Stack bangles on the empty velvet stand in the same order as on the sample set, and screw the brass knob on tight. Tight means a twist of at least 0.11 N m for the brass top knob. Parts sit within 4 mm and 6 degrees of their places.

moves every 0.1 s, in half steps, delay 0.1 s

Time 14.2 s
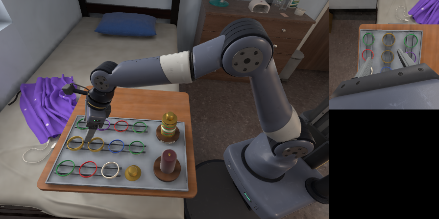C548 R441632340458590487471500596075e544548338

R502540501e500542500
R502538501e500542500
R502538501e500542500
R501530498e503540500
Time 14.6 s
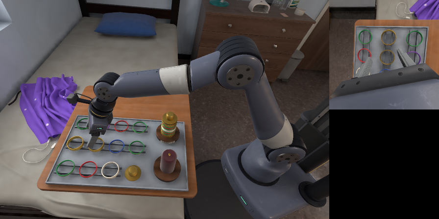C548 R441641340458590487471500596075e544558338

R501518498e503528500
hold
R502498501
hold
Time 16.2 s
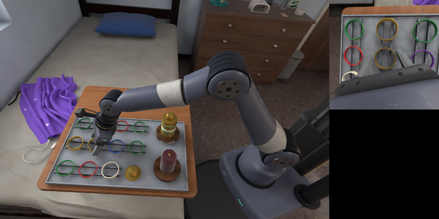C548 R441655340458590487471500596070e541564338

hold
R502498501500500500492
hold
hold
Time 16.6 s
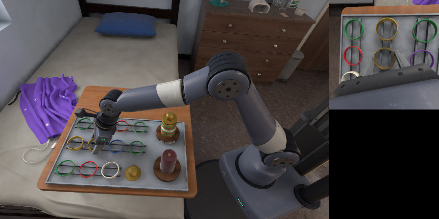C548 R441655341458590487471500596059e541564339

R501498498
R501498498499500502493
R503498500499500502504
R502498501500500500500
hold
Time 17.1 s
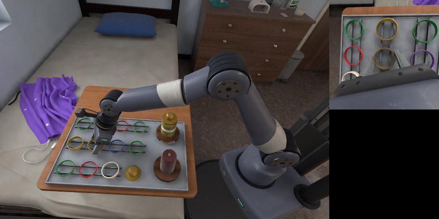C548 R442655340458590487471500596059e541564339

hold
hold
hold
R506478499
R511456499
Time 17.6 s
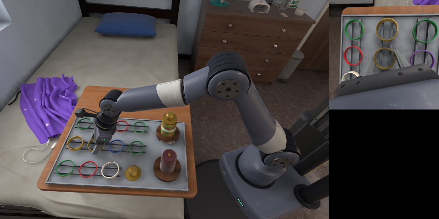C548 R441655340458590487471500596059e542563338

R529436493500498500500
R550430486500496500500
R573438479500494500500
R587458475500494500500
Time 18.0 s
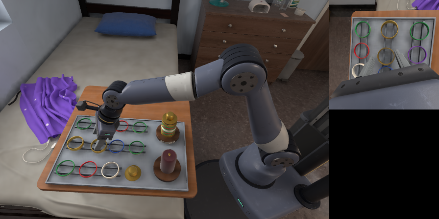C548 R449642338458590486469500595057e554554337

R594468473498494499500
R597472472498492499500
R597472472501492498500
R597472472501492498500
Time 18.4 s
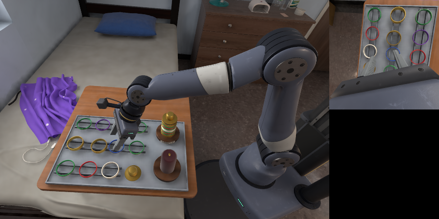C548 R469635332458589484465500593053e572544334

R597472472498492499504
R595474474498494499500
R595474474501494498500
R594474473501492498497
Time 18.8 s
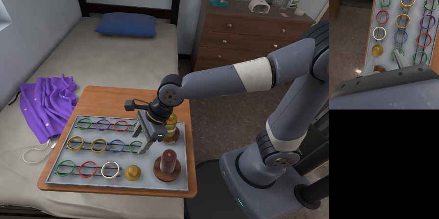C548 R487629327459589482460500592057e587539332

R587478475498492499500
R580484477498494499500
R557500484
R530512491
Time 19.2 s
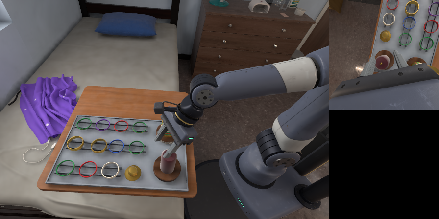C548 R508625321460589480456500590054e610538330

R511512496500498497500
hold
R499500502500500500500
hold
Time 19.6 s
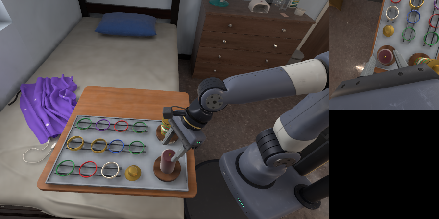C548 R511626320461590480455500589054e610538330

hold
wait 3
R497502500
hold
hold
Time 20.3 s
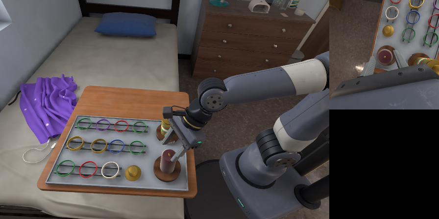C548 R510627320461590480455500589054e610538330

hold
R489484504500500500504
R474476510500502500500
R446496516500504500500
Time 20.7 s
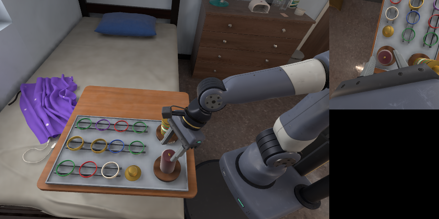C548 R509625321461590480455500589058e608538330

R420522523500506500503
R406536527500506500500
R408538529500506500503
R408538529499508502500
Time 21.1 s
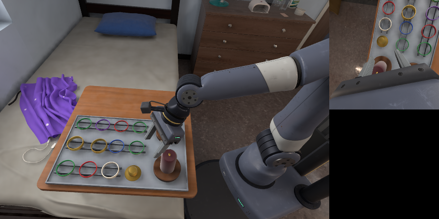C548 R492629326460590482459500591064e588539332

R405538529500508503504
R405538529502508501500
R408536529500508500503
R408538529499508502500
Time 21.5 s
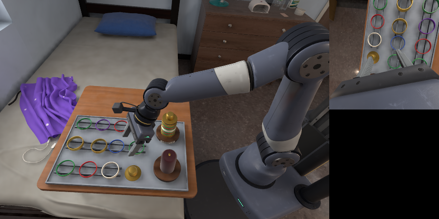C548 R471638332460590484464500593071e567546334

R408536529500506503500
R415532526502506501500
R423530523502506501504
R442524518500506503500
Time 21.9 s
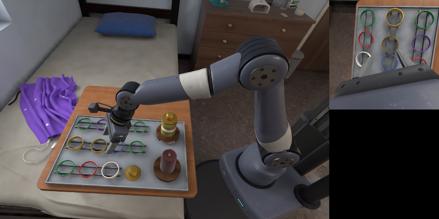C548 R452646338459590486469500595074e550557337

R463514511
R482504506
hold
hold
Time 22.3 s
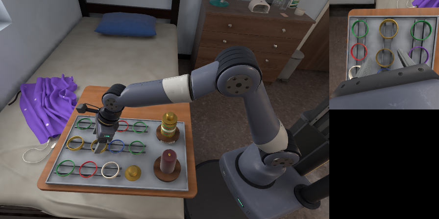C548 R444649340458590487471500596075e545560338

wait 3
R503498500
hold
R503498500
hold
hold
R503510500
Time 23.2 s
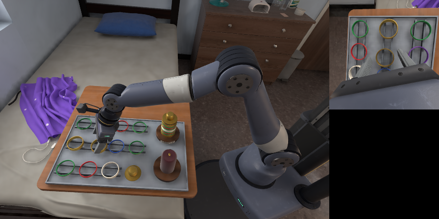C548 R445649340458590487471500596075e546560338

R503524497498502499500
R503528497
R501524498500500500495
R503512500
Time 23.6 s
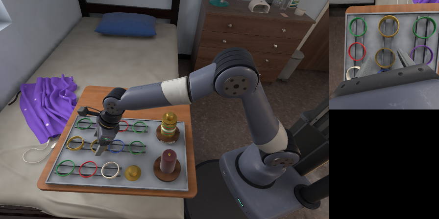C548 R445654339458590487471501596075e544562338

R501504498
hold
hold
R502498501500500500492
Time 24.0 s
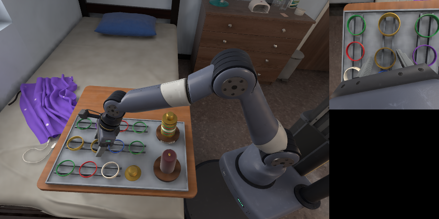C548 R445655339458590487471500596070e544562338

hold
R502500501500500500492
hold
hold
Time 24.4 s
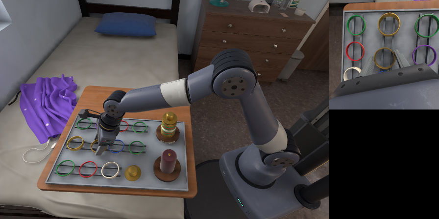C548 R445655339458590487471500596058e543562338

hold
R502500501500500500494
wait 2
R503480500
R510458498
R526438493
R546430488500498500500
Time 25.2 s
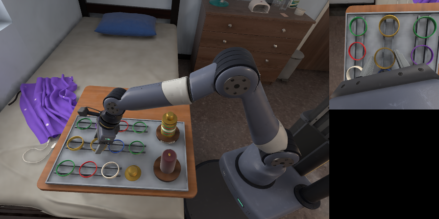C548 R446649339458590487471501596058e548558337

R566436481500494500500
R583456477501492498500
R591466473501492498500
R592470474500494500500
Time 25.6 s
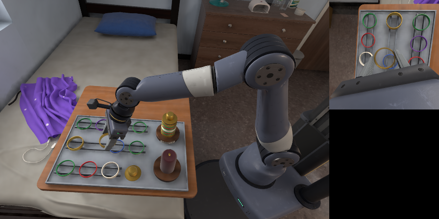C548 R461638335459590486467500594058e564547335

R592472474500494500500
R592472474498492499500
R592472474498492499500
R592472474501492498500
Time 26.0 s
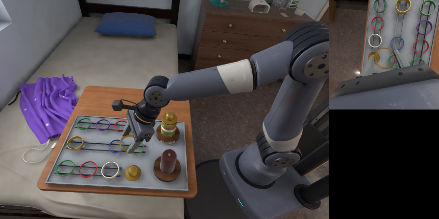C548 R481631329459590483463500593058e583540332

R591472473501492498500
R591472473498494499500
R586478476498494499500
R575486480501494498500
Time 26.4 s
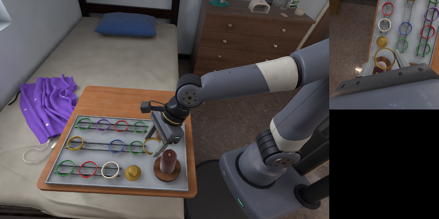C548 R499626324460590482458500591058e599538331

R550500486501496498500
R527512491
R510512498498498499500
R503504500
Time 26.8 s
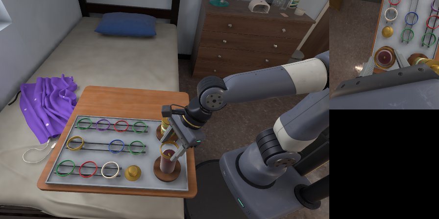C548 R510626320461590481456500590058e610538330

hold
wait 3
R499500502
hold
R499500502
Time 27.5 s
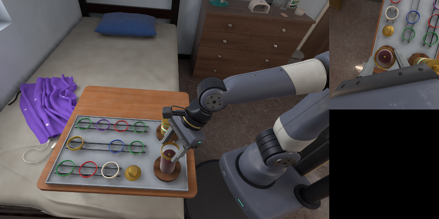C548 R510626320461590480455500589058e610538330

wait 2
R500516497
R501532496
R501538496
R500542497
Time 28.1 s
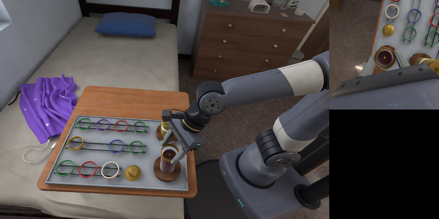C548 R510631320461590481455500589058e607538330

R500556500
R500566500
R500566500
R500558500
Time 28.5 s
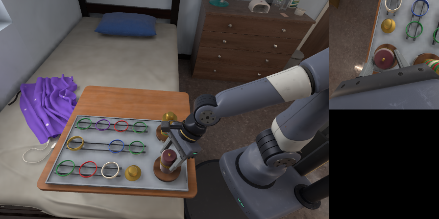C548 R510644320461590481455500589058e598538330

R502544501
R502530501
hold
R500502500
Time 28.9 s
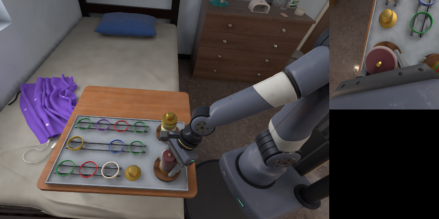C548 R510652320461590481455500590059e592539331

hold
hold
R500500500500500500516
hold
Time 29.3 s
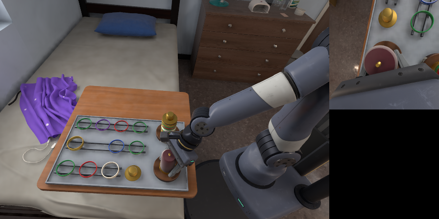C548 R510652320461590481455500590064e592539331

hold
hold
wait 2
R500482500
R500458500
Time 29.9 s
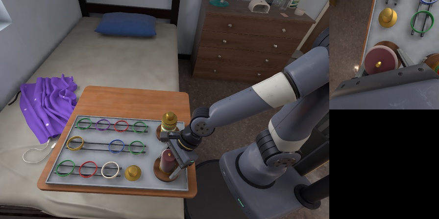C548 R510652320461590481455500590074e593538330

R500432500
R497414503
R488408508
R475412518
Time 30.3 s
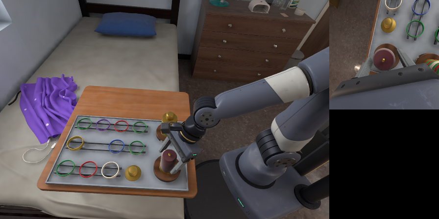C548 R510636320461590481455500589074e605538330

R453446534501500498500
R433484546
R423520548501500496500
R426542548
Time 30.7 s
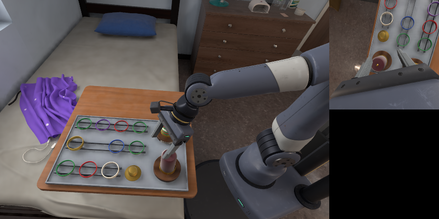C548 R499627327462590481455500589074e594538332

R430554546501500498500
R437558544503500500500
R454564532
R468568521
